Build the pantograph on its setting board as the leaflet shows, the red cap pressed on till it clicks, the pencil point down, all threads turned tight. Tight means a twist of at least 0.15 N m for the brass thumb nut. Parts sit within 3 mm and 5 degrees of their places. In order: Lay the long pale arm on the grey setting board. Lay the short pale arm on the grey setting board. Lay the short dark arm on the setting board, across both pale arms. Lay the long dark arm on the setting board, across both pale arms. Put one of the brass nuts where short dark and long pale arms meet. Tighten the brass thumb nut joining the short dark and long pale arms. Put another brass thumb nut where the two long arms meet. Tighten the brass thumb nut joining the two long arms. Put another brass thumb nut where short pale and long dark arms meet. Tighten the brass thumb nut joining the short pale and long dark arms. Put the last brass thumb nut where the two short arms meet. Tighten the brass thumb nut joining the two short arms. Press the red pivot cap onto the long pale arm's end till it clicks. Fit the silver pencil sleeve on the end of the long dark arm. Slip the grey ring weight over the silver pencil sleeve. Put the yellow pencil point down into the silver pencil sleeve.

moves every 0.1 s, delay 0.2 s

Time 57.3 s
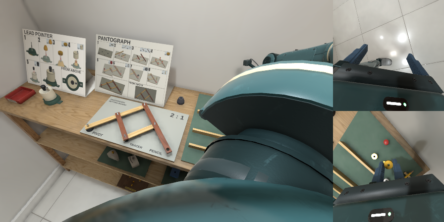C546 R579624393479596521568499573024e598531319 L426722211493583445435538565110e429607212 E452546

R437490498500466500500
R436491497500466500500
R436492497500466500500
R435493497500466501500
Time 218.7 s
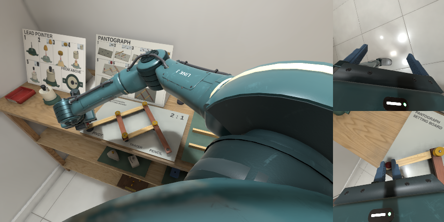C546 R411633360477583551591500541017e492557341 L426722211493583445435538565110e429607212 E452546

R500510500
R500510500
hold
hold
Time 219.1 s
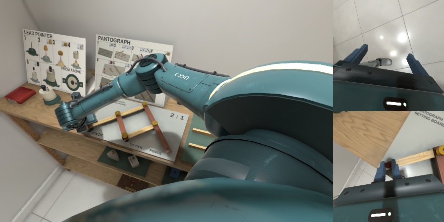C546 R410635360476582552591500541017e491559341 L426722212493583445434538565110e429607212 E452546

hold
R500506501
R500503500
R500501500
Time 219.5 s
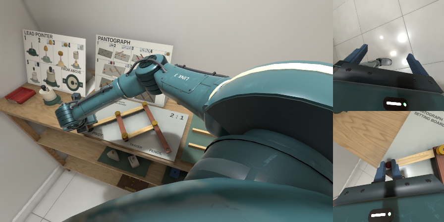C546 R410635360476582553591500541017e491559341 L426722212493583445434538565110e429608212 E452546

R500498500
hold
hold
R500499500
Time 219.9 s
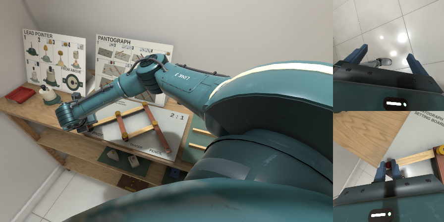C546 R411635359476582552591500541017e492558341 L426722211493583445435538565110e429607211 E452546

R500500500500500500511
hold
hold
hold
R500499500
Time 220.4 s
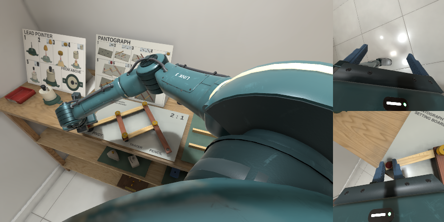C546 R411635360476582552591500541028e492558341 L426722211493583445435538565110e429607212 E452546

R501490500
R502480499e505485507
R504471498500499499500
R507468497499498499503
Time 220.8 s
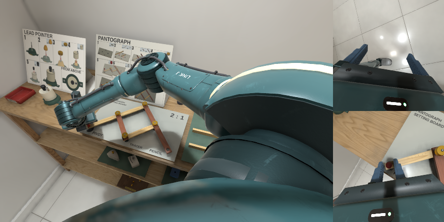C546 R411631360476582552591500541028e493556342 L426722211493583445435538565110e429607211 E452546

R517472497499495499500
R530478498498492499500
R545485499498489499500e550483522
R556488499497486499500e562484521
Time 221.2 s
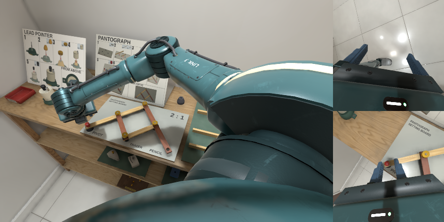C546 R418619359474583549588500548031e502548348 L426722211493583445435538565110e429607211 E452546

R563493499496484498500e570487516
R565495500496484497500e575488510
R564496501496484497500e574489502
R563498500496484497500e574492494
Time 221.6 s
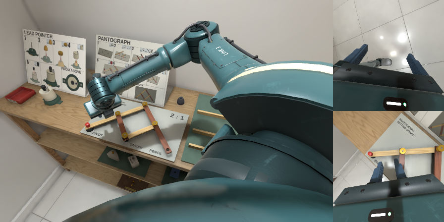C546 R442615359466585539576500565031e530542355 L426722211493583445434538565110e429608212 E452546

R564498501497483497500e574492487
R565499501497483496500
R565500501497483496500
R564501502497483496500
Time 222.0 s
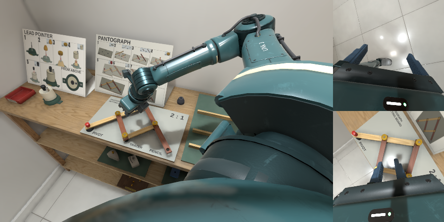C546 R469614360462588528558499581031e560539350 L426722211493583445435538565110e429607212 E452546

R564502502497483496500
R563502503497483495500
R564502503498483495500
R564503504498483494500
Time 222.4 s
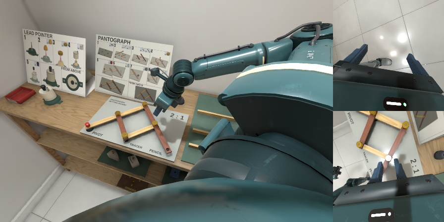C546 R496614361463592515537500593031e586540335 L426722211493583445435538565110e429607212 E452546

R565504504499483494500e528504462
R565505504499482494500
R564506504500482493500
R566507505500482493500
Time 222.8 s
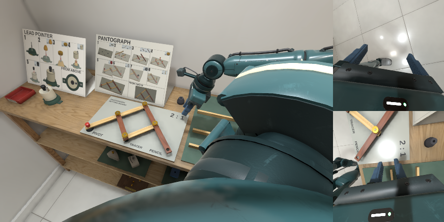C546 R520615363467594506517500599031e597541322 L426722211493583445435538565110e429607212 E452546

R566507505500482493500e511499477
R566508506501481492500e509500481
R565509507502481492500e506499485
R566510507502481491500e505497488
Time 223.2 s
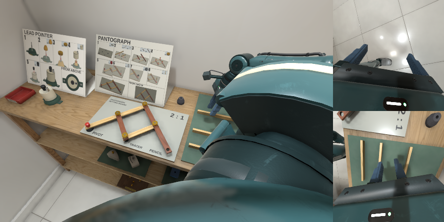C546 R550618365478597498488500599031e604541308 L426722212493583445435538565110e429607212 E452546

R566512507503481491500e503497491
R564514508504480491500e502498494
R558516508504480491500e501500497
R547518508504482491500
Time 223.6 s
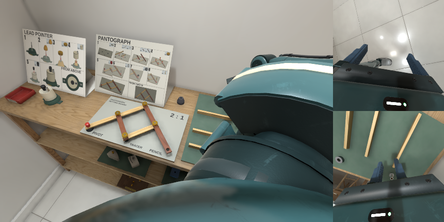C546 R574622368489599497465499594031e606540305 L426722211493583445435538565110e429608212 E452546

R527519506503488494500
R512517503
R503511501501499499500
hold
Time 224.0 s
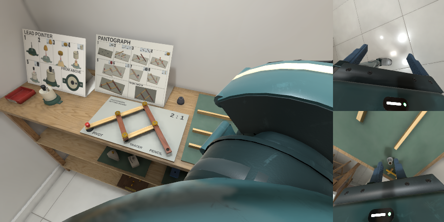C546 R591630371499600499446500584031e605541305 L426722211493583445435538565110e429607212 E452546

hold
R499500500
R500501501
R502506503501500499500
R504512506
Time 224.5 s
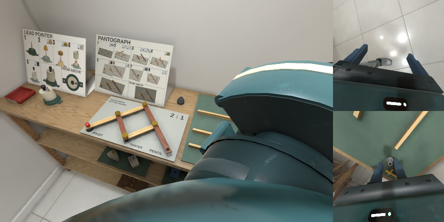C546 R591631371500600500446500584031e605541306 L426722211493583445435538565110e429607212 E452546

R503516505
R501516503
R500510500
hold
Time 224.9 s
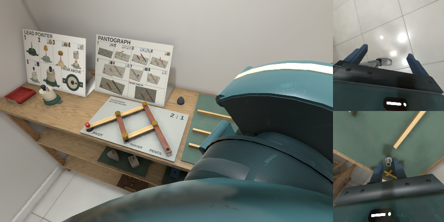C546 R592637372500600501446500584031e604542309 L426722211493583445435538565110e429607212 E452546

hold
R500500500500500500469
hold
hold
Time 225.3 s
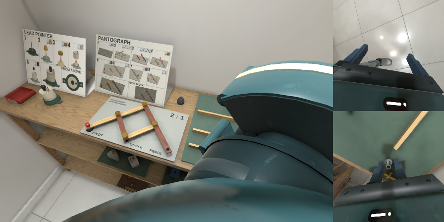C546 R592638372500600501446500584031e604542310 L426722211493583445435538565110e429608212 E452546

hold
hold
hold
hold
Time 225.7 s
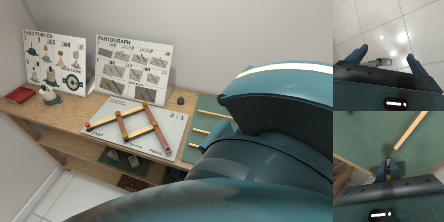C546 R592638372500600501446500584012e604542310 L426722211493583445435538565110e429607212 E452546

hold
R499490499
R496480497
R494472494500501500500e507493484
R490469492e506493485
R481471493500503500500e505493489
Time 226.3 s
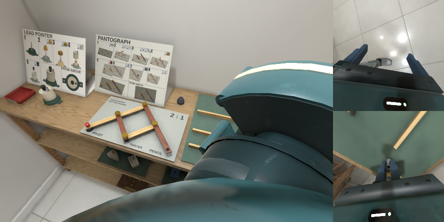C546 R591633372501600501446499584012e605540306 L426722211493583445435538565110e429608211 E452546

R469477495499504500500e501494497
R455482498499505500500e498498508
R445484501499506500500
R440487502500506500500
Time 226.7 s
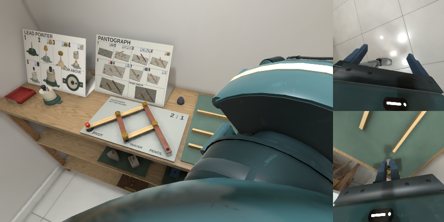C546 R582622369501600501450500587012e606538304 L426722211493583445434538565110e429608212 E452546

R438488502500506500500
R438490499499506500500
R438492495499506500500e483504531
R438494489500507500500e481505530
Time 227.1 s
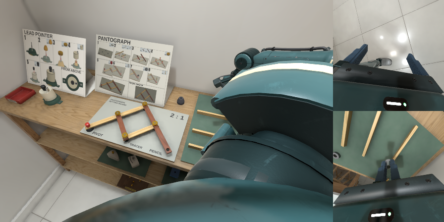C546 R556617370501600501458499591012e601538316 L426722211493583445435538565110e429608212 E452546

R440496484500507500500e479504530
R442498478500507501500
R444500471500507501500
R449503464500507500500
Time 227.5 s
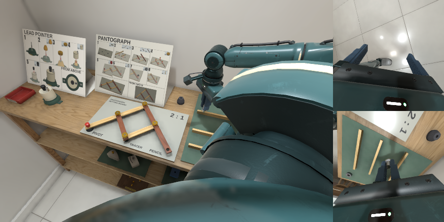C546 R531614364501600501466500594012e592539328 L426722211493583445435538565110e429607212 E452546

R453506459499507500500
R460509454499506500500
R466511451499507501500
R476515455500507501500
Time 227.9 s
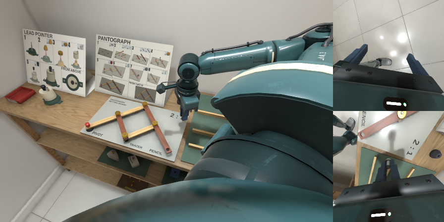C546 R510616349501600501476500597012e580540340 L426722211493583445435538565110e429607212 E452546

R484519464500507501500
R492520478
R497518492499502500500
R500511499
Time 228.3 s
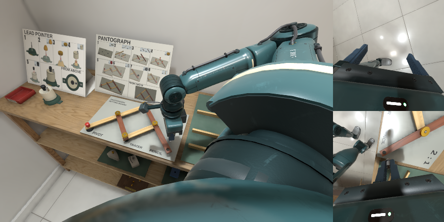C546 R501623332499600501485499599012e570543346 L426722211493583445435538565110e429607212 E452546

hold
R500501500
hold
hold
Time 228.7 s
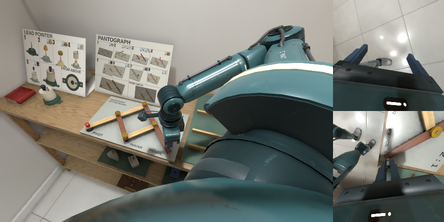C546 R500627331499600500485500599012e569544346 L426722211493583445435538565110e429607212 E452546

R497503500501500500500e494497504
R494506500502500501500e490499505
R495508501
R499508500
R500505500
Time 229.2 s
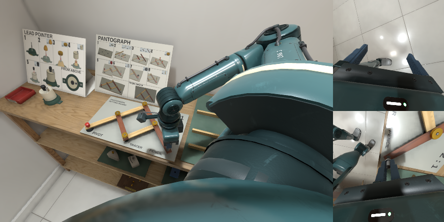C546 R499628331499600502485498599012e566544348 L426722211493583445435538565110e429607211 E452546

hold
hold
hold
R500501500
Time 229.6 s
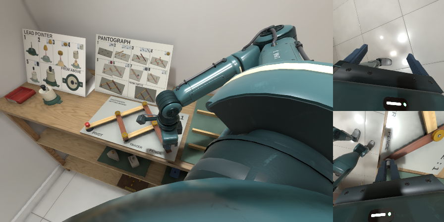C546 R499630331499600502485498599012e566544348 L426722211493583445435538565110e429607211 E452546

R500503499
R500505499
R500504500
R500504500
hold
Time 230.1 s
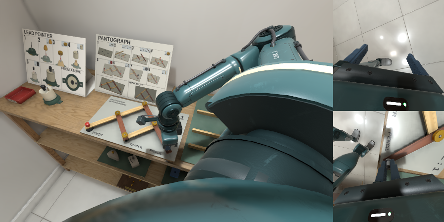C546 R499631331499600502485498599012e565544348 L426722212493583445435538565110e429607212 E452546

hold
R500499500
R500495500
R500491500
R500490500
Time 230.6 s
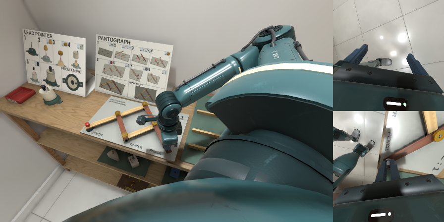C546 R499631331499600502485498599012e565544348 L426722211493583445435538565110e429607211 E452546

R500494500
R500498500
hold
hold
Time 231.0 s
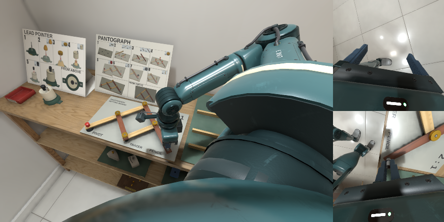C546 R499628330499600502485498599012e567543347 L426722211493583445435538565110e428607211 E452546

R500505500
R501509500499500501500
R501508500
hold
hold
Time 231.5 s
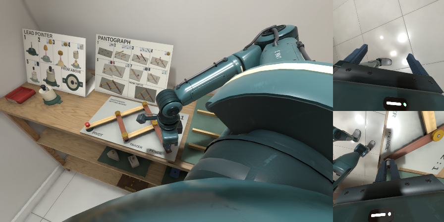C546 R499630331498600501485499599012e567544348 L426722211493583445435538565110e429607211 E452546

hold
R500502500
R500504500
R500505500
R500504500
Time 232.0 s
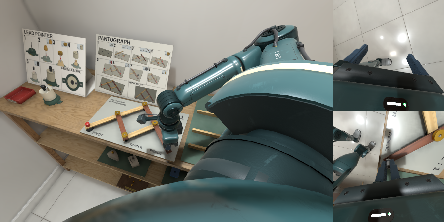C546 R499631331498600501485499599012e566544348 L426722211493583445435538565110e429607211 E452546

hold
hold
hold
R500503500
R500506501
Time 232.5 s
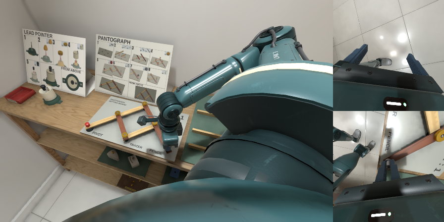C546 R499632330498600501485499599012e566544348 L426722211493583445435538565110e429607211 E452546

R500506501
hold
R500500500
hold
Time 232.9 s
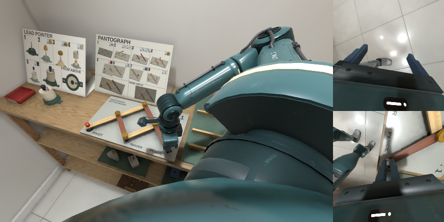C546 R499634331498600501485499599012e565545348 L426722211493583445435538565110e429607211 E452546

R500500500500500500511
hold
hold
hold
hold
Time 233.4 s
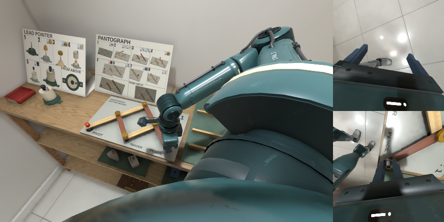C546 R499634331498600501485499599023e565545348 L426722211493583445435538565110e429607211 E452546

hold
R500498500
R500491500
R500482500500501500500
R500475500
R500470503500502500521
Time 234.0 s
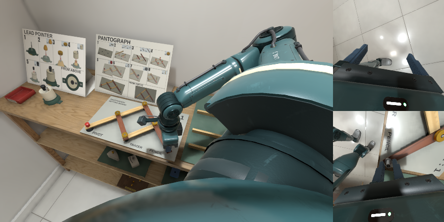C546 R499630331498600501486499599023e567544347 L426722211493583445435538565110e429607211 E452546

R501470511500505500500
R502470521500508499500
R504473534500513499500
R505475543499516499500
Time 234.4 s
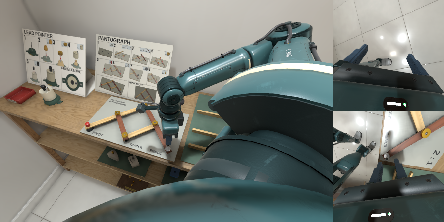C546 R499618335498600501493499600042e572541345 L426722211493583445435538565110e429607212 E452546

R505479543499515499500
R504483538499513499500
R502488528500509499500
R502492519500506500500
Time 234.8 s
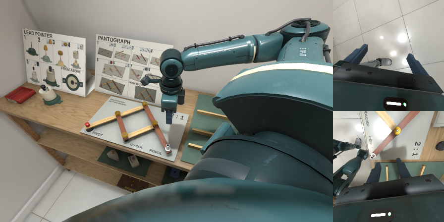C546 R501608352499600500513500599044e575539343 L426722211493583445435538565110e429607211 E452546

R501496509500503500500
hold
hold
hold
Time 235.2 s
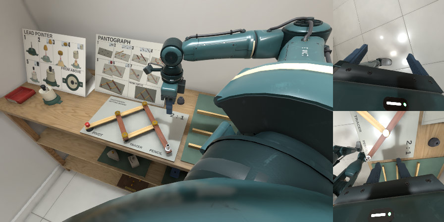C546 R502606357500600500519500598044e575539343 L426722211493583445435538565110e429607211 E452546

B497499500
B487498499
B474496498
B460494498
B449492498
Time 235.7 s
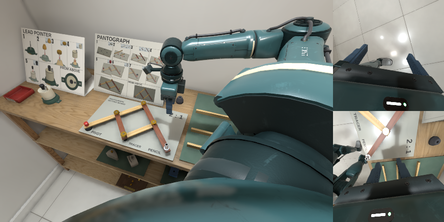C546 R502606357500600500519500598044e576539342 L427722211493583444435538565110e429607211 E452546

R501500500 B441490497
B437490497
B436490497
B439490497
